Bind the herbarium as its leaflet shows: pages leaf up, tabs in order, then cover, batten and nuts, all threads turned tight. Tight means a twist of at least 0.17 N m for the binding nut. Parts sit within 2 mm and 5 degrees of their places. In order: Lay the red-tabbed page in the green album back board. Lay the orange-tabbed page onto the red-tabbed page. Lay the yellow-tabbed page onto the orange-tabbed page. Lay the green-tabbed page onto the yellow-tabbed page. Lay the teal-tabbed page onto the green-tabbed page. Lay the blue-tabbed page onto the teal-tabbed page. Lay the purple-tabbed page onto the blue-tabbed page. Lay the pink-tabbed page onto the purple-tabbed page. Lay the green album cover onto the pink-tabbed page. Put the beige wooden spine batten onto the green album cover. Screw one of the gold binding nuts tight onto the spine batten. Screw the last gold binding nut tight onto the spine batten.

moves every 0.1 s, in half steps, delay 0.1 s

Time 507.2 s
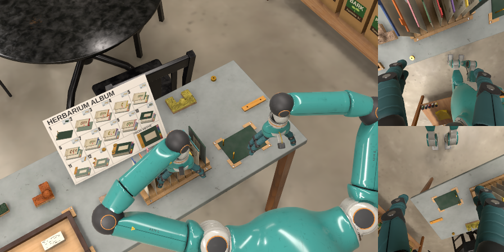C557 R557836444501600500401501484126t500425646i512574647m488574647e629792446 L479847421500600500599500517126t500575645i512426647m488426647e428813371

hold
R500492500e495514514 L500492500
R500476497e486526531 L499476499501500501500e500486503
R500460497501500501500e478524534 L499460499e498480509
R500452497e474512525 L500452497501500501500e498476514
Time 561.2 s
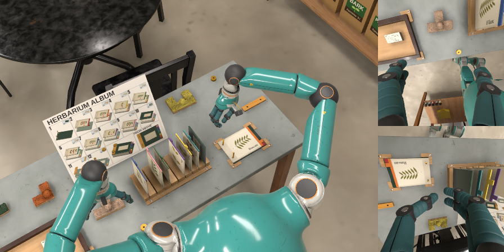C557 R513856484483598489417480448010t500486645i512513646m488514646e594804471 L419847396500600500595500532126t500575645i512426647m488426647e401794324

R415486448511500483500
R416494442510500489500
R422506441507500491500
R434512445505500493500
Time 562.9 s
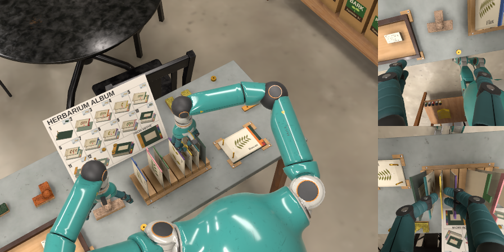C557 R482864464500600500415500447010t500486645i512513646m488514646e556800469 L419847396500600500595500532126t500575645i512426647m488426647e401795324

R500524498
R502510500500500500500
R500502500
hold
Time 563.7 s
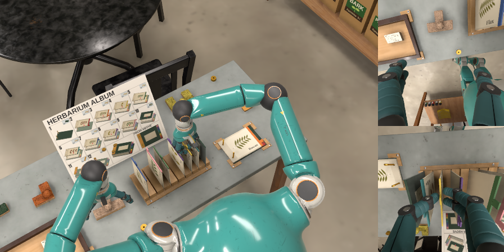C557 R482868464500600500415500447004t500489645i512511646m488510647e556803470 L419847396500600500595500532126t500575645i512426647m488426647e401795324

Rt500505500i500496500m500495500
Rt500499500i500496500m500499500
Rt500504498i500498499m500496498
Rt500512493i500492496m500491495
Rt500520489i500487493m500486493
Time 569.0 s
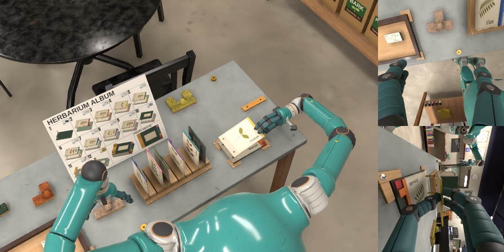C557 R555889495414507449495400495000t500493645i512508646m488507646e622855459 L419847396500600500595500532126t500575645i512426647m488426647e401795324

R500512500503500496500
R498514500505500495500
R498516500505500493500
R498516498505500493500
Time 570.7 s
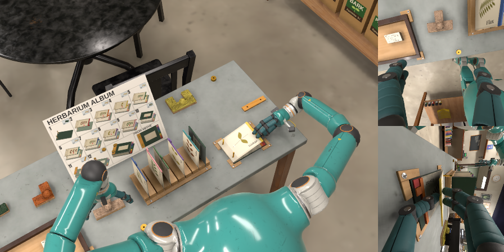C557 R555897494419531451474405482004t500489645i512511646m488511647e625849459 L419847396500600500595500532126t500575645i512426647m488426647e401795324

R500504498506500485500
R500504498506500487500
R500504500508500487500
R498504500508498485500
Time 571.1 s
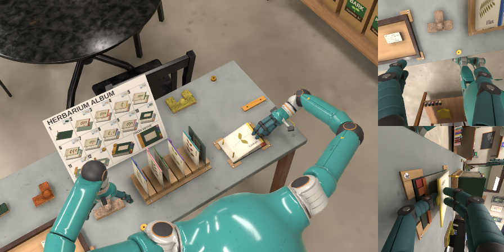C557 R555898494423543453464409477007t500488645i512512646m488513647e627845458 L419847396500600500595500532126t500575645i512426647m488426647e401795324

R498504500506498485500
R504502503508500487500
R517502511506500489500
R531502519505500491500
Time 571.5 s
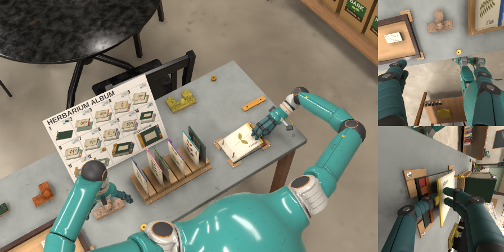C557 R555899494428553455455415472007t500488645i512512646m488513647e628842458 L419847396500600500595500532126t500575645i512426647m488426647e401795324

R537492522505500491500
R533476521508500489500
R508448515511500483500t500499500
R479426505514500478500t500498500
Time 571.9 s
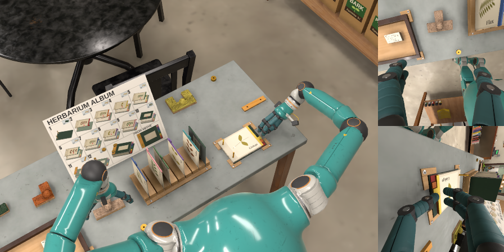C557 R562897499432561458448421468007t500488645i512512646m488513647e629838458 L419847396500600500595500532126t500575645i512426647m488426647e401795324

R460414500516500474500i500501500m500501500
R450414494516500472500
R437422486516500472500t500499500
R426432478516500472500
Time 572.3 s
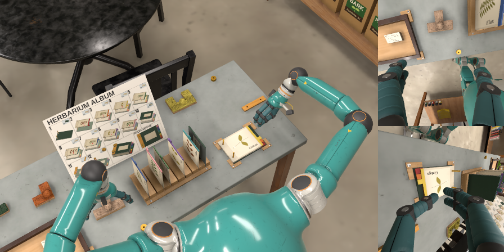C557 R555879499445577466435436460009t500486645i512513646m488513647e629826458 L419847396500600500595500532126t500575645i512426647m488426647e401795324

R416444471516500474500
R410454468516500476500e446468532
R410460466514500476500e434468536
R410460466514500476500e419468538
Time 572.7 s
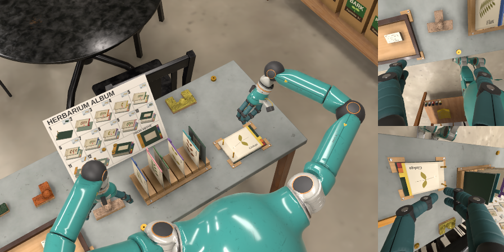C557 R537867494462589477424455453010t500486645i512513646m488513647e620818464 L419847396500600500595500532126t500575645i512426647m488426647e401795324

R410460466516500476500
R408460465516500476500
R409466463514500478500
R409466462513500480500
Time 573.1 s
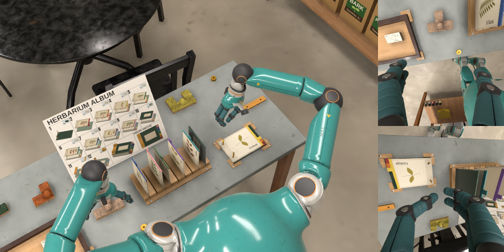C557 R517858486479597487418476449010t500486645i512513646m488514647e600811472 L419847396500600500595500532126t500575645i512426647m488426647e401795324

R409474458511500481500
R408484451510500485500
R411494448507500491500
R413502446505500495500
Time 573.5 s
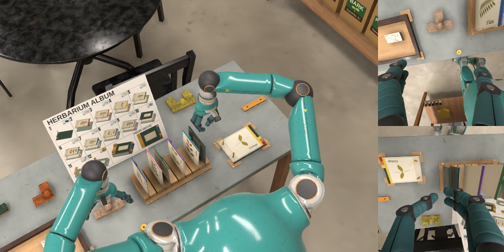C557 R497852477493600496415492447010t500486645i512513646m488514647e574804473 L419847396500600500595500532126t500575645i512426647m488426647e401795324

R413506446503500496500
R411504446503500496500
R413506446503500496500
R415506446502500498500
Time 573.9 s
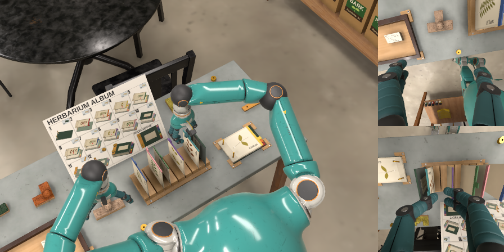C557 R477853465497600498415497447010t500486645i512513646m488514647e553802469 L419847396500600500595500532126t500575645i512426647m488426647e401795324

R426508452502500498500
R439512460502500498500
R463520476
R485524492
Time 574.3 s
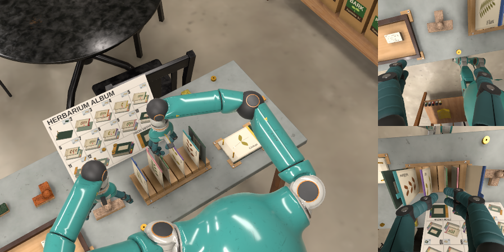C557 R461855454500600500415500448010t500486645i512513646m488514647e535802461 L419847396500600500595500532126t500575645i512426647m488426647e401795324

R496516499
hold
hold
hold
hold
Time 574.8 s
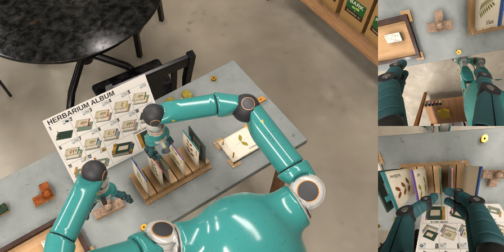C557 R459858453500600500415500447010t500486645i512513646m488514647e533804460 L419847396500600500595500532126t500575645i512426647m488426647e401795324

R502514500500498498500
R502528500
R500536500
R500534500
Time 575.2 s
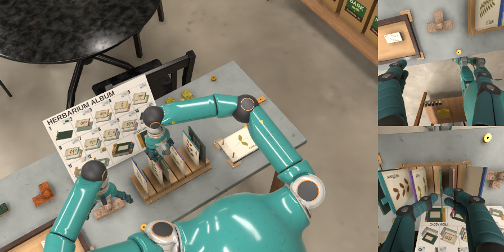C557 R459862453500600500415500447010t500486645i512513646m488514647e533805461 L419847396500600500595500532126t500575645i512426647m488426647e401795324

R500530498
R500522498
R500512500
hold
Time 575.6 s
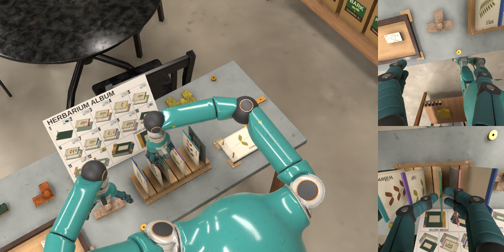C557 R459868453501600500415500447010t500486645i512513646m488513647e533809461 L419847396500600500595500532126t500575645i512426647m488426647e401795324

Rt500504500i500497500m500496500
Ri500496500m500495500
Rt500504500m500495500
Rt500504500i500496500m500495500
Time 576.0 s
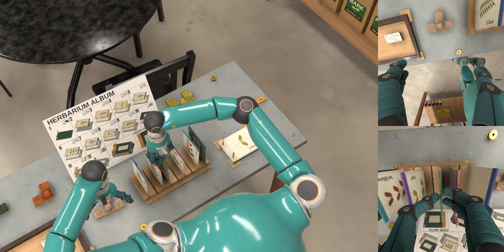C557 R459868453500600500415500447004t500489645i512510646m488510647e533809462 L419847396500600500595500532126t500575645i512426647m488426647e401795324

Rt500504500i500496500m500495500
Rt500499500i500496500m500499500
Rt500504498i500498499m500497498
Rt500512494i500493496m500491495
Rt500520490i500488494m500486493
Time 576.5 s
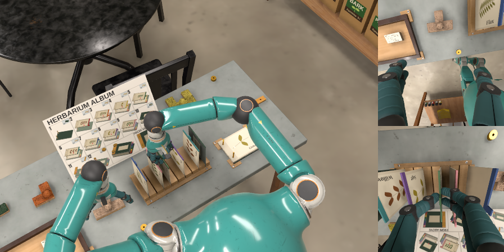C557 R459868453500600500415500447001t500490646i512507647m488507647e533809462 L419847396500600500595500532126t500575645i512426647m488426647e401795324

Rt500521489i500486493m500485493
Rt500519489
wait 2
R500484500
R500466500
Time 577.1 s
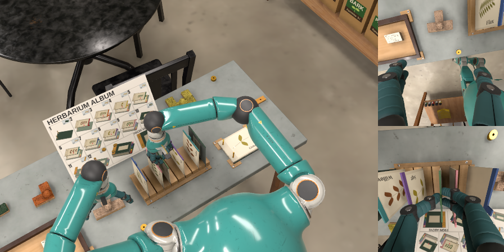C557 R459868453500600500415500447000t500492645i512507646m488507646e533809462 L419847396500600500595500532126t500575645i512426647m488426647e401795324

R502446500500500502500
R504432501
R506414503497500504500
R507404505495500509500
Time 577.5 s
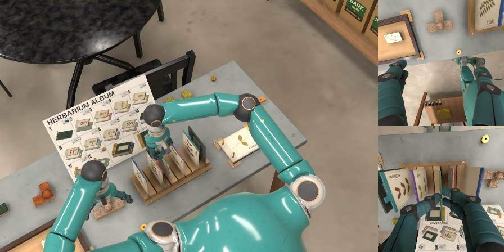C557 R459857453499600500415499447000t500493644i512507646m488507646e534803460 L419847396500600500595500532126t500575645i512426647m488426647e401795324

R518406513491500517500
R529416519486500524500
R537424524482500527500
R542434527479500529500
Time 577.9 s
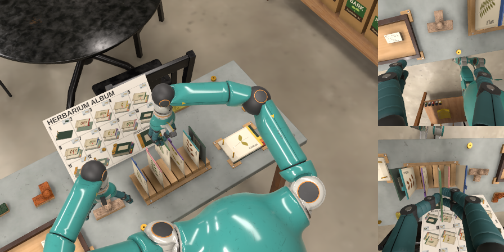C557 R463837456487599493416485447000t500493644i512507646m488507646e543796463 L419847396500600500595500532126t500575645i512426647m488426647e401795324

R556454533479500529500
R571472539481500529500
R582492545482500527500
R589506550482500524500
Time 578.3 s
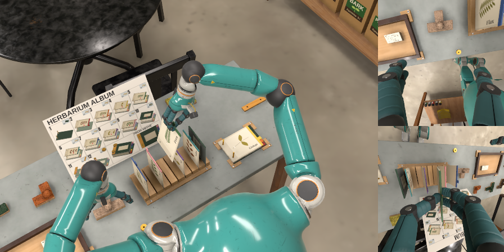C557 R475825462465591479423459451000t500493644i512507646m488507646e564799471 L419847396500600500595500532126t500575645i512426647m488426647e401795323

R591516551484500522500
R590520548484500524500
R590520548484498524500
R590522548484498522500
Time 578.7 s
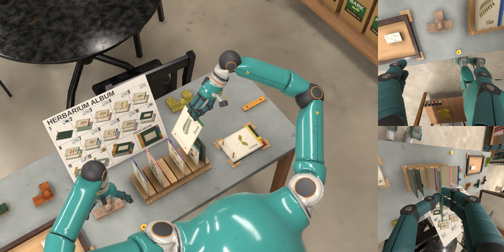C557 R494828473448580469432440458000t500493644i512507646m488507646e590811474 L419847396500600500595500532126t500575645i512426647m488426647e401795323

R588524548484500522500
R588526548484500524500
R588532546484500524500t500517491i500485493m500484492
R586540544484500524500
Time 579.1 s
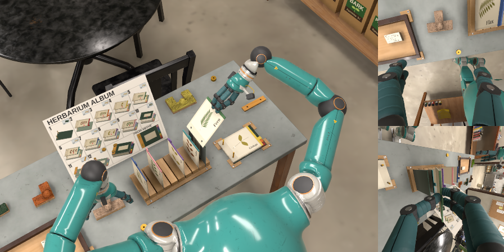C557 R514833484435565461445424465000t500493644i512507646m488507646e610822470 L419847396500600500595500532126t500575645i512426647m488426647e401795323

R581552539484500526500
R574562532484500526500
R567572527484498524500
R562580520486498522500
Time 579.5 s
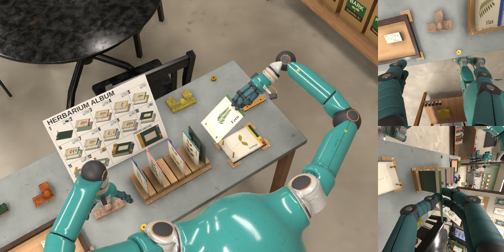C557 R532844492424547454460412475000t500493644i512507646m488507646e623832463 L419847396500600500595500532126t500575645i512426647m488426647e401795323

R554588515486500522500
R551592512487500520500
R549592512487500520500
R545590509487500520500
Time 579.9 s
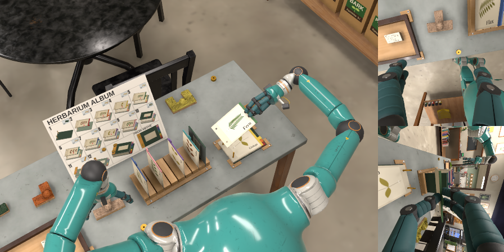C557 R545862496418529450476404485000t500493644i512507646m488507646e626845459 L419847396500600500595500532126t500575645i512426647m488426647e401795323

R534586505487500518500
R521578505490500515500
R510558504494500511500
R502538500497498506500
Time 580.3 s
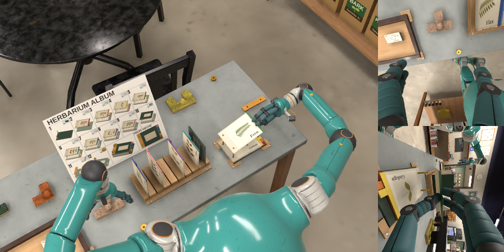C557 R553881498415512448490401494000t500493644i512507646m488507646e622858458 L419847396500600500595500532126t500575645i512426647m488426647e401795323

R500520498498498502500
R500506500
hold
hold
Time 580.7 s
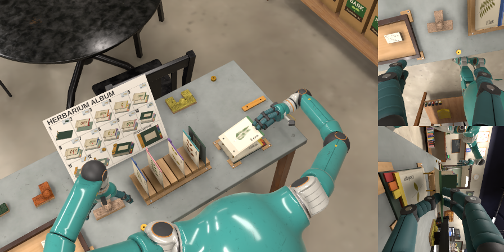C557 R554886498415509447493400495000t500493644i512507646m488507646e619861458 L419847396500600500595500532126t500575645i512426647m488426647e401795324

R500504500502502500500
R500508500
R500510498
R500510500
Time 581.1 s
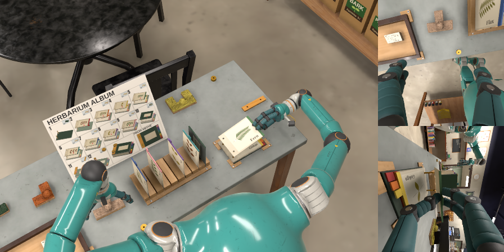C557 R554887498415509448493400495000t500493644i512507646m488507646e619862458 L419847396500600500595500532126t500575645i512426647m488426647e401795324

R500510500
R500510500
R500516500502500498500
R498522500503500496500
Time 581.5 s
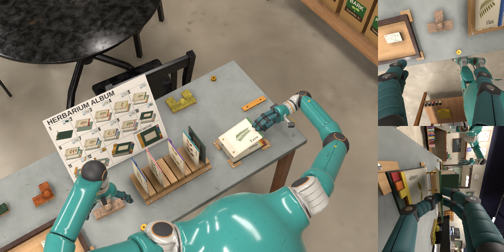C557 R554889497415509448493400495000t500493644i512507646m488507646e619863458 L419847396500600500595500532126t500575645i512426647m488426647e401795324

R498522500503500496500i500484492
R498520500503500496500
R500512500
R500504500500500498500
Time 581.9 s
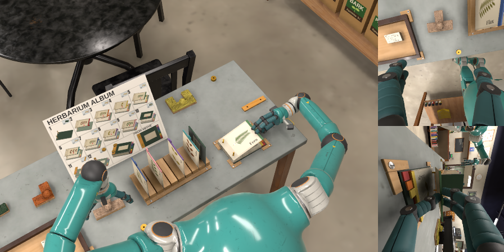C557 R553894497415512448490401493000t500493644i512507646m488507646e617864458 L419847396500600500595500532126t500575645i512426647m488426647e401795324

hold
R500500500
Rt500513494i500488494m500488494
R500500500503500494500t500504498i500496498m500496498
R500502500505500491500t500499500i500501500m500501500
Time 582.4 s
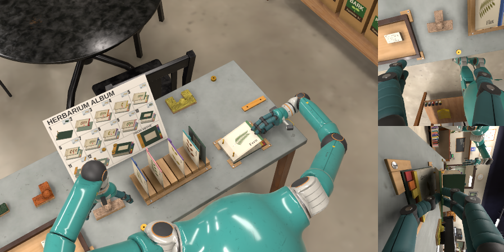C557 R553895497415513448489401492000t500493644i512507646m488507646e617864458 L419847396500600500595500532126t500575645i512426647m488426647e401795324

R500502498508500489500t500498500i500502500m500502500
R498504498508500485500t500497500i500503500m500503500
R498502500508500485500i500503500m500503500
R498502500510500485500t500498500
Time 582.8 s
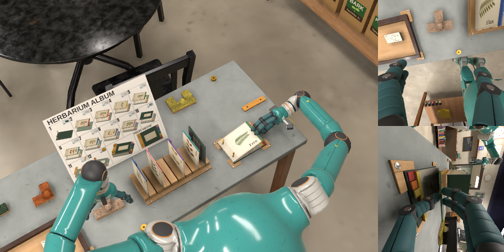C557 R553895497417523449480403487002t500490645i512509646m488509646e620861458 L419847396500600500595500532126t500575645i512426647m488426647e401795324

R500502500510500485500
R500504500508500485500
R498504500508500485500
R498502500508500487500
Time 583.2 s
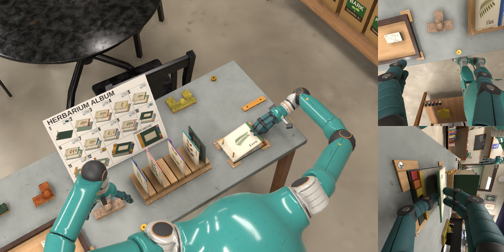C557 R553896497420536451470407480006t500488645i512512646m488511647e623857458 L419847396500600500595500532126t500575645i512426647m488426647e401795324

R500502500508500487500
R498502498508500485500
R498504500508500485500
R502504502508498485500
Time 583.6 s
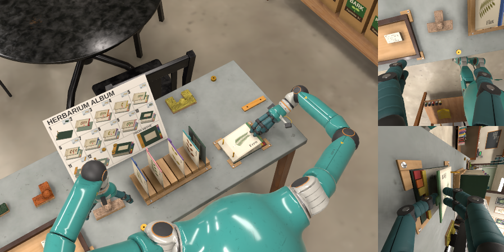C557 R553897497425547454460412475007t500488645i512512646m488511647e625853457 L419847396500600500595500532126t500575645i512426647m488426647e401795324

R515504508506498489500
R531500519505500491500
R539490524506500489500
R533476521508500487500
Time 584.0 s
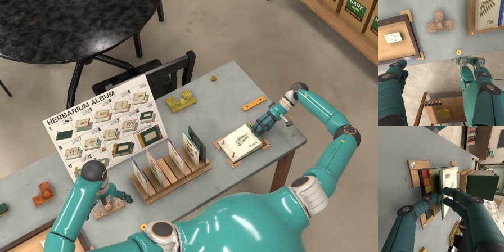C557 R556898499430556456452417470007t500488645i512512646m488512647e626850458 L419847396500600500595500532126t500575645i512426647m488426647e401795324

R511450510513500482500m500501500
R484426496516500476500t500499500i500501500
R464412486516500474500t500498500m500502500
R452414480516500472500
